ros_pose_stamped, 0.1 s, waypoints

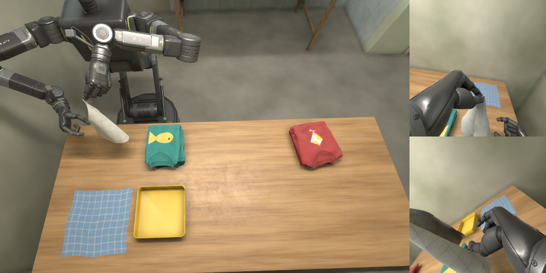R 493 -63 218, 33 92 -21, 94 -33 -1, 24, tips 15 19 124, 15 75 125, 6 43 75, -10 40 66, -21 39 59. L 476 43 417, 39 -60 -70, -90 -39 -17, 0, tips 15 -41 125, 17 -51 125, 7 -45 63, -10 -43 56, -22 -42 51. Base. Camera 969 443 1074, -42 2 -91, 7 100 -1
right_pose: {position: {x: 0.4934, y: -0.0628, z: 0.2180}, orientation: {x: -0.636, y: -0.447, z: -0.513, w: 0.365}}
right_gripper: {position: 0.0245}
right_thumb: {thumb_x: 0.0150, thumb_y: 0.0194, thumb_z: 0.1244}
right_index: {index_x: 0.0152, index_y: 0.0745, index_z: 0.1254}
right_middle: {middle_x: 0.0062, middle_y: 0.0433, middle_z: 0.0747}
right_ring: {ring_x: -0.0097, ring_y: 0.0401, ring_z: 0.0664}
right_little: {little_x: -0.0210, little_y: 0.0386, little_z: 0.0594}
left_pose: {position: {x: 0.4760, y: 0.0426, z: 0.4171}, orientation: {x: 0.751, y: -0.534, z: 0.363, w: 0.142}}
left_gripper: {position: 0.0000}
left_thumb: {thumb_x: 0.0155, thumb_y: -0.0408, thumb_z: 0.1255}
left_index: {index_x: 0.0167, index_y: -0.0507, index_z: 0.1254}
left_middle: {middle_x: 0.0066, middle_y: -0.0447, middle_z: 0.0627}
left_ring: {ring_x: -0.0100, ring_y: -0.0430, ring_z: 0.0559}
left_little: {little_x: -0.0218, little_y: -0.0419, little_z: 0.0512}
base: {forward: 0.0000, left: 0.0000, turn_left: 0.000}

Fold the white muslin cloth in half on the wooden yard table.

right_pose: {position: {x: 0.4959, y: -0.0550, z: 0.2180}, orientation: {x: -0.634, y: -0.450, z: -0.512, w: 0.365}}
right_gripper: {position: 0.0219}
right_thumb: {thumb_x: 0.0150, thumb_y: 0.0224, thumb_z: 0.1239}
right_index: {index_x: 0.0152, index_y: 0.0715, index_z: 0.1248}
right_middle: {middle_x: 0.0061, middle_y: 0.0435, middle_z: 0.0746}
right_ring: {ring_x: -0.0099, ring_y: 0.0401, ring_z: 0.0664}
right_little: {little_x: -0.0213, little_y: 0.0395, little_z: 0.0591}
left_pose: {position: {x: 0.4757, y: 0.0422, z: 0.4173}, orientation: {x: 0.750, y: -0.535, z: 0.363, w: 0.142}}
left_thumb: {thumb_x: 0.0179, thumb_y: -0.0663, thumb_z: 0.1147}
left_index: {index_x: 0.0216, index_y: -0.0278, index_z: 0.1145}
left_middle: {middle_x: 0.0066, middle_y: -0.0447, middle_z: 0.0636}
left_ring: {ring_x: -0.0101, ring_y: -0.0433, ring_z: 0.0557}
left_little: {little_x: -0.0213, little_y: -0.0411, little_z: 0.0514}
base: {forward: 0.0003, left: -0.0003, turn_left: -0.001}
